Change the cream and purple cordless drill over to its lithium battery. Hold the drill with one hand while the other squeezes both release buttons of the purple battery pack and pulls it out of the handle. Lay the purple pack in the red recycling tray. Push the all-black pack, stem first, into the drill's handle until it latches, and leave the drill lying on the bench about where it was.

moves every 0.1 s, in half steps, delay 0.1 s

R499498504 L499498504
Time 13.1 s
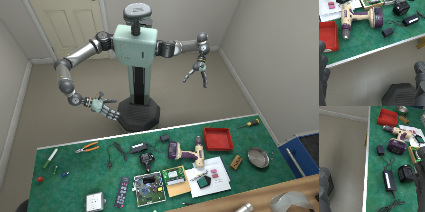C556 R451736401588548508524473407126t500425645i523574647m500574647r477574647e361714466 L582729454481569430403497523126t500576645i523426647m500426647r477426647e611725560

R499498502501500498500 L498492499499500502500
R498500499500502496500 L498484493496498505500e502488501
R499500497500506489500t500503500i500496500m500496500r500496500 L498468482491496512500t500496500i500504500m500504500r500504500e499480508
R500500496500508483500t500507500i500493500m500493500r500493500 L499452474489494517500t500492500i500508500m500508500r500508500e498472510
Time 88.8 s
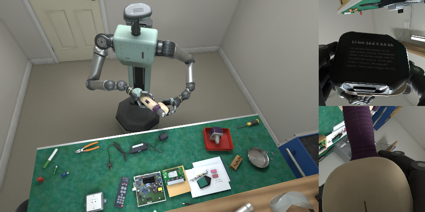C556 R506750425588519456544434560039t500466644i523516645m500523647r477529646e389781487 L534790436423504436562481424090t500556645i523448647m500448647r477447647e593766557

L484476498
L480472497
L476470495
L475468497
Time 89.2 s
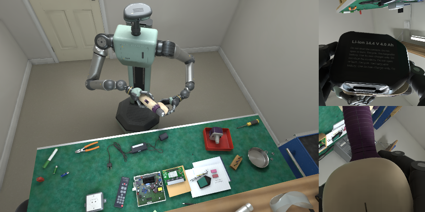C556 R505748424588519456545434561039t500466644i523516645m500523647r477529646e388780486 L532786435423505436562481424090t500556645i523448647m500448647r477448647e593766557

L477470498
L475470497
L477472498
L479474498
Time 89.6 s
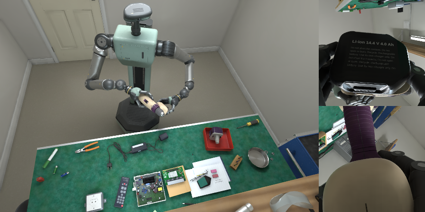C556 R504747424587518455545434561039t500466644i523516645m500522646r477529646e388779486 L531784434424506435563482424090t500556645i523448647m500448646r477448647e592766556

hold
hold
L480478501
L484482502
L490490505
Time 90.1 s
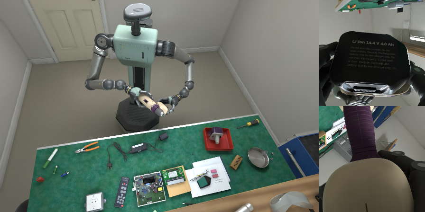C556 R504747424587518455545435561039t500466644i523517645m500522646r477529646e388779486 L531784435424506435563482424090t500556644i523448647m500448646r477448647e592766557

L496496505
L500502506
L503508508
L505512508
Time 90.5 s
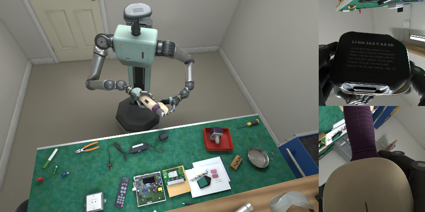C556 R506750425588519456545434561039t500466644i523517645m500522647r477529646e389781487 L532787436424504436563482424090t500556645i523448647m500448647r477448647e592766557

L508514507
L508512507
L508510507
L506508507
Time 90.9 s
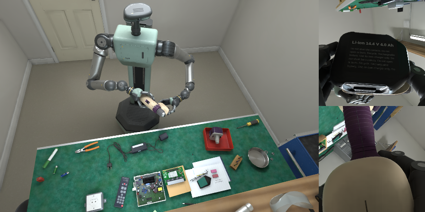C556 R507751425588519456545434561039t500466644i523517645m500522647r477529646e390782488 L534789436423503436563482424090t500556645i523448647m500448647r477448647e592766557

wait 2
L502504505
Lt500453492i500526498m500525498r500526498
L499500504t500483500i500509500m500509500r500509500
L497496503t500501500i500499500m500499500r500499500
L495492502
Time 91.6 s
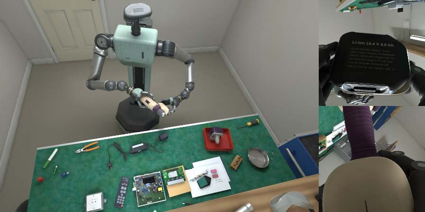C556 R507751425588519456545434561039t500466644i523516645m500522647r477529646e389781488 L533788436423504436562482424093t500558644i523447647m500447646r477447647e592766557

L495492502i500499500m500499500r500499500
Lt500500501
L500496506t500502500i500498500m500497500r500497500
L506496511t500506500i500494500m500493500r500493500
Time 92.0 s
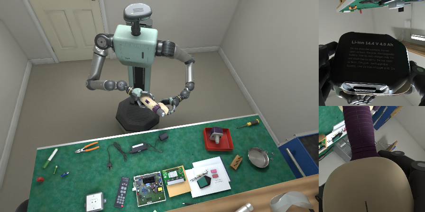C556 R506750425588519456545434561039t500466644i523516645m500522647r477529646e389781487 L533788436423504436562481424097t500560644i523445647m500445646r477445647e593766557

L514496518t500507500i500489500m500490500r500490500
L528496528t500507500i500489500m500490500r500489500
R497490503 L538494536t500498501i500503500m500503500r500503500
R490488498496498499500 L538490530498502499500t500487501i500511500m500510500r500510500
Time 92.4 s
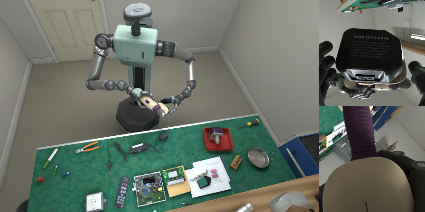C556 R506750425588520456545434561039t500466644i523516645m500522647r477529646e389780487 L539787441423504436562480424112t500566645i523436647m500436647r477436647e593761562

R482484491492498503500 L529488513499504497500t500483500m500512500r500512500
R471482480490496509500 L510484485497506497500t500489500i500510500m500510500r500510500
R462478470487492512500 L489480457497506497500i500505500m500505500r500505500
R458476460483490515500 L471474435498506495500t500498500i500505500m500505500r500505500
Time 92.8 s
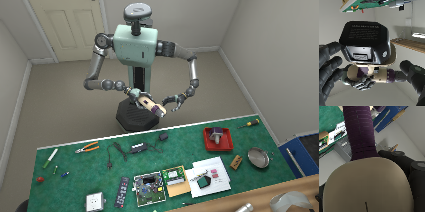C556 R501748420588524458548443567039t500466644i523516645m500523647r477529646e385774481 L542784438421505439558478422085t500552645i523449647m500449647r477449647e597760557

R460472454481492516500 L460466427499504491500t500496500i500505500m500505500r500505500
R467472451477494515500 L455458427501500492500t500501500i500503500m500503500r500503500
R477474448474494511500 L453450433501496492500t500481499i500513500m500513500r500513500
R490480447474496507500 L450446436504492491500t500500499i500502500m500501500r500501500
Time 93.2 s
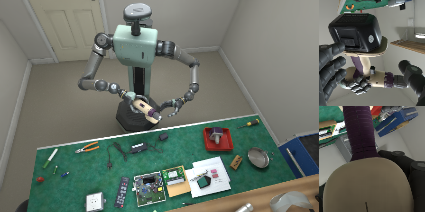C556 R495745409586530459550461577039t500466644i523517645m500523647r477529646e381764473 L533776421420509440556475421075t500548645i523455647m500455647r477455647e601764540

R502486445474500505500 L446444439504490491500t500499500i500499500r500499500
R511494450477504504500 L449450448503492493500
R515500461480506501500 L456458459501494496500t500502500
R514498475485504501500 L467470474501496498500
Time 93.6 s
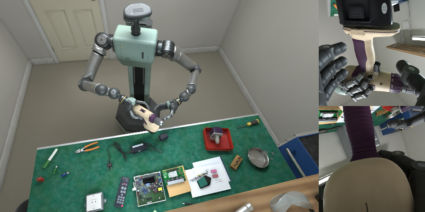C556 R497746397584528454553476582039t500466644i523517645m500523647r477530647e385763470 L522766408424515437559474423075t500547645i523454647m500454647r477455647e603766524

R508494486490504498500 L479478488501496498500
R501490496493502497500 L488486498
L495494502
hold
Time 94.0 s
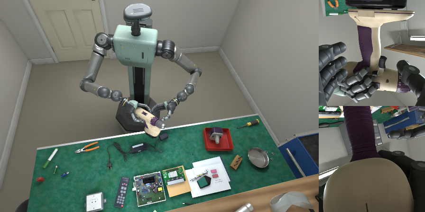C556 R499747394583527452554480582039t500466644i523517645m500523647r477530647e386764470 L519763405425516435560474424076t500548645i523454647m500454647r477454647e603766520

hold
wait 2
R498486506
L498496506
hold
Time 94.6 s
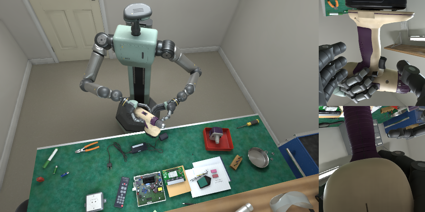C556 R499746394583527452554480582039t500466644i523517645m500523647r477530647e386764469 L519764405425516435560474424076t500548645i523454647m500454647r477454647e603766520

hold
hold
L491496501
L482496495e488512480
L473496485499500502500
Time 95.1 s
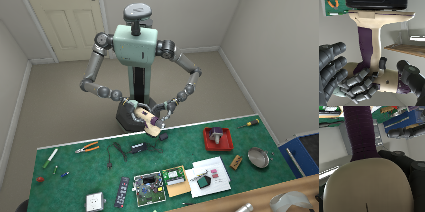C556 R499746394583527452554480582039t500466644i523517645m500523647r477530647e386764469 L518764405425516435560474424076t500548645i523454647m500454647r477454647e601767519

L466494478501500503500
L459496473
L457500473
L461500474500498500500
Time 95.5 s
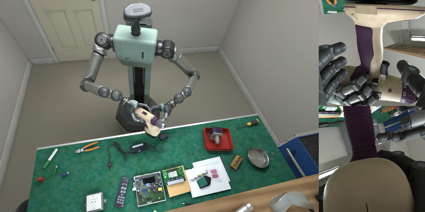C556 R499746394583527452554480582039t500466644i523517645m500523647r477530647e386764470 L510763399425515436560475424076t500548645i523454647m500454647r477454647e597771510

L468500477t500498500i500501500m500502500r500502500
L476500484t500495500i500505500m500505500r500505500
L484500492
L490500498t500496500i500505500m500505500r500505500
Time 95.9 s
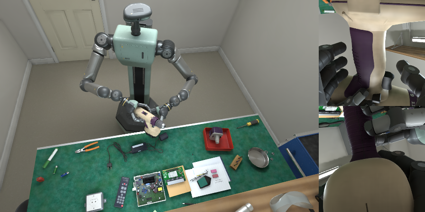C556 R499746394583527452554480582039t500466644i523517645m500523647r477530647e386763470 L504764394425515435561476424071t500545645i523457647m500457647r477457647e593773504

Lt500496500i500505500m500505500r500505500
Lt500496500i500505500m500505500r500505500
Lt500495500i500505500m500505500r500505500
L499496504t500495500i500505500m500505500r500505500
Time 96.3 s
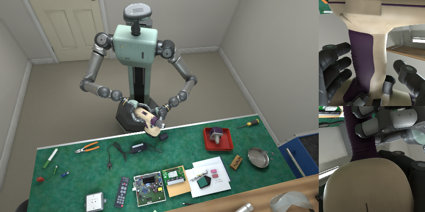C556 R499746394583527452554480582039t500466644i523517645m500523647r477530647e386763470 L503764393425515435561476424061t500541645i523462647m500462647r477463647e593774504

Lt500495500i500505500m500505500r500505500
Lt500495500i500500499m500505500r500505500
Lt500495500i500499500m500505500r500505500
Lt500495500i500499500m500501500r500505500
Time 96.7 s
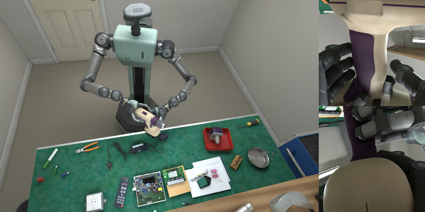C556 R499746394583527452554480582039t500466644i523517645m500523647r477530647e387764470 L503764393425515435560476424051t500536645i523464647m500467647r477468647e593774503

Lt500495500r500506500
Lt500494500r500506500
R496488505 Lt500494500r500501500
Lt500491497i500505499m500505499r500506498
Lt500471489i500516497m500517496r500517495
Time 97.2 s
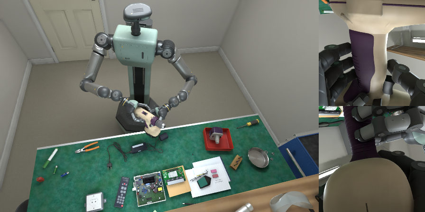C556 R499746394583527452554480582039t500466644i523517645m500523647r477530647e387763469 L503764393425515435561476424044t500530645i523464646m500467647r477472647e593774503

Lt500456476i500527493m500528492r500528490
Lt500453470i500529492m500530490r500531488
Lt500452470i500529492m500531490r500531488
Lt500453471
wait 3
R497494503498502499500t500539483i500482492m500479492r500477493
Rt500514497i500494498m500493498r500492499
Rt500499500i500500501m500501500r500501500
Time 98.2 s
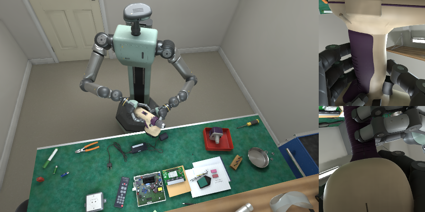C556 R499747394583527452554480582039t500466644i523517645m500523647r477530647e387763469 L503765393425516436560476424041t500528644i523466646m500468646r477473647e593774503

R496492505499500497500i500501500
hold
R496498505t500502500i500499499m500499500r500500499
Rt500501499i500500499m500500499r500503500
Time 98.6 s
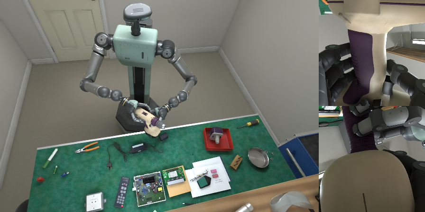C556 R499746394583526451554479582050t500460644i523521646m500527647r477531647e387764470 L503766393425516436561477424041t500528644i523465646m500468646r477473647e593774504

Rt500499500i500506499m500504499r500506500
Rt500498500i500511499m500508498r500504500
Ri500516500m500509499r500502500
Rt500498501i500511501m500506500
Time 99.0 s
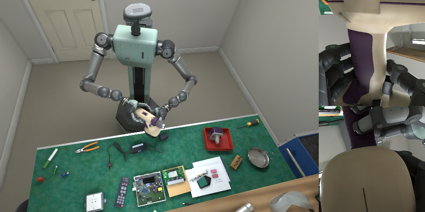C556 R499745394583526451554480582058t500459644i523531646m500534646r477536647e386764470 L503766393425516436561477424041t500527644i523465646m500468646r477473647e593774504

Rt500499501i500505501m500502501
Rt500501500m500499500
Rt500502500i500499500
Rt500503500m500499500
Rt500503500
Rt500503500
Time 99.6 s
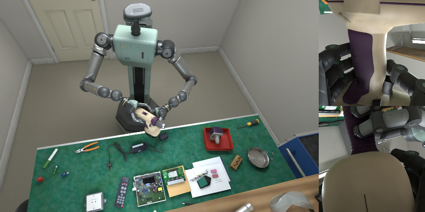C556 R499746394583526451554480582057t500461645i523536647m500536647r477536647e386764470 L503765393425516435561476424041t500527644i523465646m500468646r477473647e593774504

Rt500503500
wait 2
Rt500505500i500498500m500498500r500498500
Rt500510498i500495499m500495499r500495499
R498498506t500514497i500493499m500493499r500493499
Rt500509499i500496500m500496500r500496500
Rt500507499m500497500r500495500
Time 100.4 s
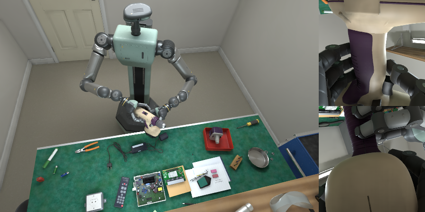C556 R499746394583526451554480582049t500465645i523530646m500531646r477534646e386764470 L503765393425515435561476424041t500527644i523465647m500468646r477473647e593774504

R500498506t500505500i500501501m500499501r500496500
Rt500504499i500502500
R498498506t500503500i500502500m500501500r500498500
Rt500502500i500502500
Rt500502500i500501500
R493496506t500501500i500499500r500499500
R488494510t500499500i500499500r500501500
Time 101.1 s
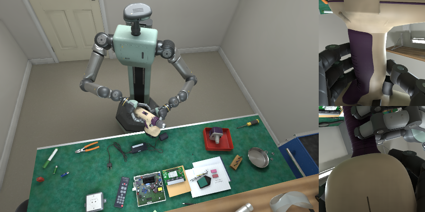C556 R499746394583526451554480582050t500463645i523533646m500531646r477534647e386764470 L503765393425515435561476424041t500527644i523465647m500468646r477473647e593774504

R474488518i500501500m500501500
R459484527t500499500i500502500r500502500
R448480536t500499500m500501500r500502500 L500490504499498502500
R441478537t500498500i500504500m500502500r500504500 L506488502501496503500
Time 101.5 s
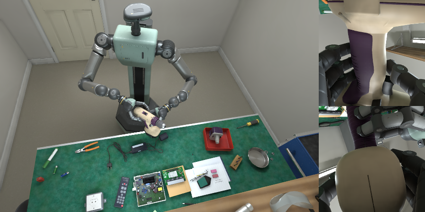C556 R493744398583526451554480582056t500461645i523533646m500534647r477535647e379763473 L503765393425515435561476424041t500527644i523465647m500468646r477473647e593774504

R447482533t500494499i500508500m500508500r500507500 L515484499503492508500
R460486525t500491499i500511500m500513500r500509500 L523478496508488514500
R478490517t500489500i500512500m500513500r500511500 L533474493512484518500
R490494509t500489500i500512500m500511500r500511500 L540470490514480520500
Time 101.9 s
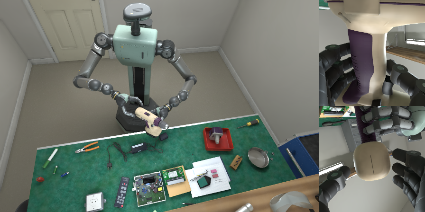C556 R483741404583526451554480582071t500455645i523542647m500544647r477543647e372762478 L507763392429513431567486428041t500527644i523465647m500468646r477473647e592775507

Rt500490500i500510500m500508500r500509500 L543464489515478523500
Rt500494500 L543464489515476523500
Rt500497500 L543466489515476523500
L543470489515478521500
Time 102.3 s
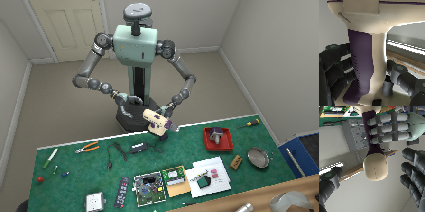C556 R482741404583526451554480582091t500445645i523553647m500553647r477553647e372762478 L518758388440511421580508440041t500527644i523466647m500468646r477473647e591776510

L540476490513478522500
L540482490513478522500
L540490492515478523500
L540492492513478522500
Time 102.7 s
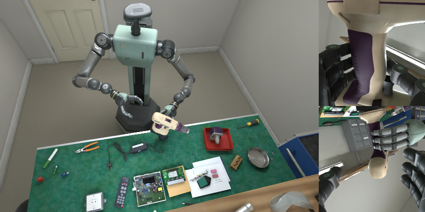C556 R482741404583526451554480582091t500445645i523554647m500553647r477553647e372762478 L528756384452512413585530457041t500528644i523466647m500468646r477473647e590778511

L534498494511478521500
L537498493510478523500e473522504
L537500493512478524500e474520501
L537500493512478524500e481514499
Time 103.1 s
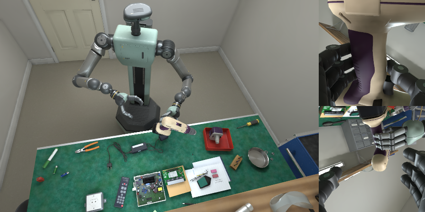C556 R482741404583526451554480582091t500444645i523554647m500553647r477553647e372762478 L537758382464514408583551475041t500528644i523466647m500469646r477474646e584782513

L537500493512480524500
L537500493513480522500
L540502492511478521500
L536504495511478521500
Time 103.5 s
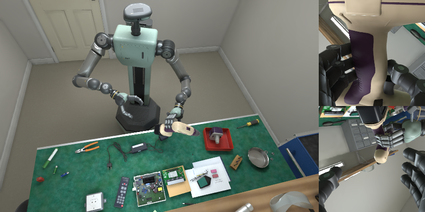C556 R482741404583526451554480582091t500444645i523554647m500553647r477553647e372762478 L546761379476518405573569495041t500529644i523467646m500470646r477475646e581785513

L538510495511476521500
L540512496509474521500
L539520498510474519500
L537520499510474519500
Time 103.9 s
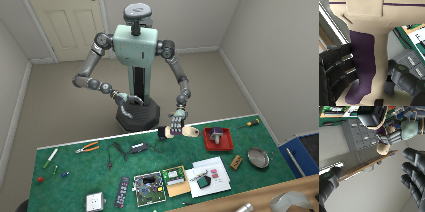C556 R482741404583526451554480582091t500444645i523554647m500553647r477553647e372762478 L555766377490524403557581514041t500530644i523468646m500471646r477476646e576788513

L539522498510472519500
L539522498510474519500
L534528500509476516500
L528534500506480511500
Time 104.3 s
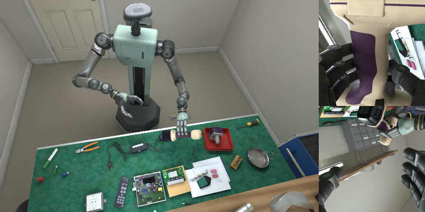C556 R482741404583526451554480582091t500444645i523554647m500553647r477553647e372762478 L565774376505531405537587531041t500531644i523468646m500471646r477477646e569791513

L516544502506486507500
L511546504503490503500t500449470m500527491r500526489
L505548504
L499544504501500496500
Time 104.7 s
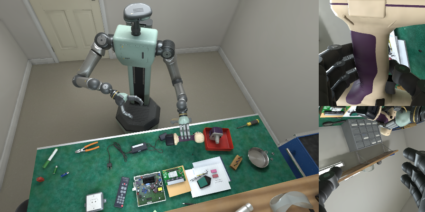C556 R482741404583526451554480582091t500444645i523554647m500553647r477553647e372762478 L569786375512535407527589537041t500531644i523469646m500472646r477477646e565793515

L497534501506500496500
L500522496511500498500
L502512488516500502500
L506514483526500506500
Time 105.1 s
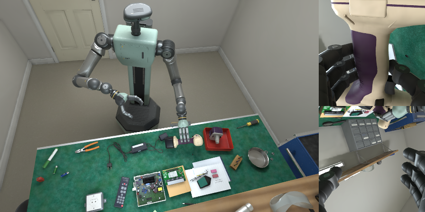C556 R482741404583526451554480582091t500444645i523554647m500553647r477553647e372762478 L569795373511541409526587542041t500531644i523469646m500472646r477476646e565793512

L510512478531500508500
L516512476535498509500
L513510477534498511500
L511514476536498512500
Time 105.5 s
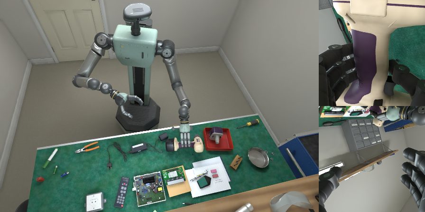C556 R482741404583526451554480582091t500444645i523554647m500553647r477553647e372762478 L571799368508562422522575562041t500531644i523469646m500471646r477476646e562789494

L509514478536498512500
L509512478534498513500
L508512479532498512500
L505514481532498510500t500451470i500527491m500528490r500529488
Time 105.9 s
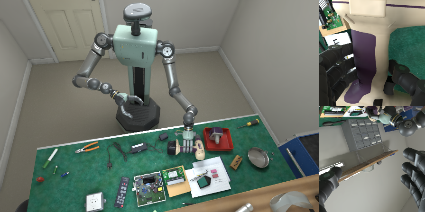C556 R482741404583526451554480582091t500444645i523554647m500553647r477553647e372762478 L573805362502582443516556581041t500530644i523469646m500471647r477475647e555780472

L506514483530498512500
L506514485528498511500
L503512486524498509500
L502508490519498507500t500452472m500530489r500531487
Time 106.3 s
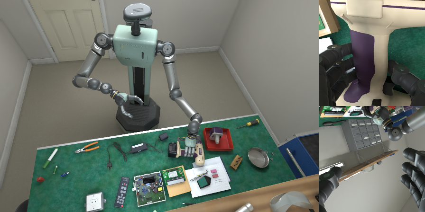C556 R482741404583526451554480582091t500444645i523554647m500553647r477553647e372762478 L574811358496594466512534593041t500529643i523468646m500470647r477474647e557767458

L500504496511498504500
L499504497506498502500
L500504500502500501500
hold
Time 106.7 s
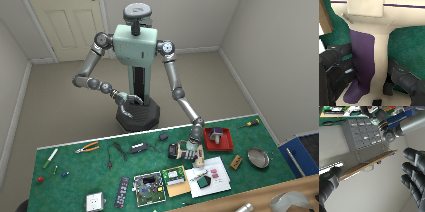C556 R482741405583526451554480582091t500444645i523554647m500553647r477553647e372762478 L574812356493596474511526596041t500529643i523468646m500470647r477475647e559761454

hold
hold
hold
hold
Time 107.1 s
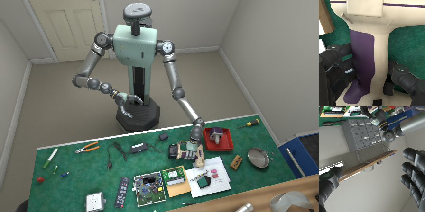C556 R482741404583526451554480582091t500444645i523554647m500553647r477553647e372762478 L575812356493596474510527596041t500529643i523467646m500470647r477475647e559761454

R502498501 L496504505
hold
R500500500
hold
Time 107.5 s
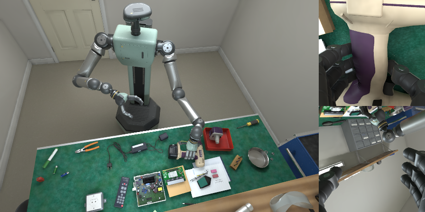C556 R482741404583526451554480582091t500444645i523554647m500553647r477553647e372762477 L575812356493596474510527596041t500529643i523467646m500470647r477475647e559761454

L498504506
hold
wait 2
L496508505503502503500t500473491i500515497m500516496r500516495
L496506505t500501500i500501500m500501500r500501500
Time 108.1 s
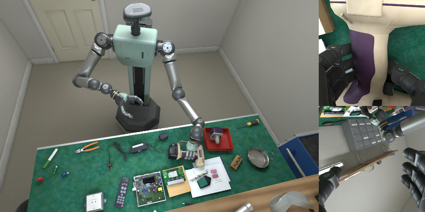C556 R482741404583526451554480582091t500444645i523554647m500553647r477553647e372762478 L575812356492596474510526596042t500529643i523467646m500470647r477474647e559761454

R499498502 L496502505i500499500m500500501r500500501
L498498506m500499500r500499500
L497490507m500501500r500501500
L498476512t500499500i500501500m500500499r500500499
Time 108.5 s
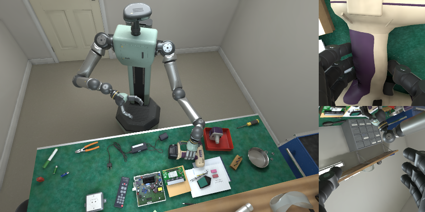C556 R482741404583526451554480582091t500444645i523554647m500553647r477553647e372762478 L575812356491596475511526596046t500531644i523465647m500467647r477472648e559760453

L501456515t500504500i500497500m500497499r500497499
L502440518t500509501i500493500m500493499r500490499
L501426515t500512501i500490500m500491500r500485500
L499416513t500513501i500489500m500490500r500486500
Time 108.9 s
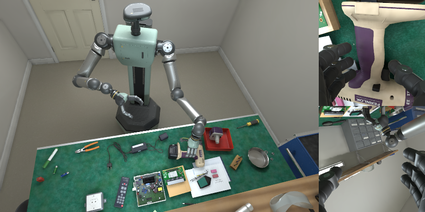C556 R482741404583526451554480582091t500444645i523554647m500553647r477553647e372762478 L575800359492596475511526596058t500538644i523459647m500461647r477463647e555760452

L498414510m500492500r500490500
L499420508t500506500i500497500m500495500
L500438506i500501500m500498500r500498500
L498456506
